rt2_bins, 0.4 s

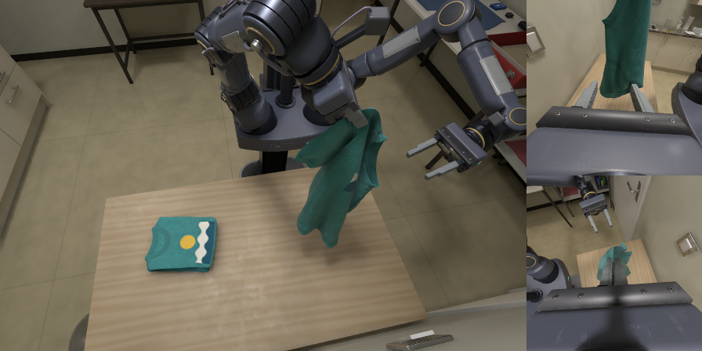R 519 -37 641, 15 65 -74, 98 -19 3, 2. L 521 194 443, 16 -94 -32, -99 -17 0, 60. Base. Camera 803 -265 969, -51 11 -85, 19 98 1

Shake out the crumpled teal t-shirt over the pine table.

0 121 127 117 106 123 160 255 123 127 115 126 129 122 115 128 128 128
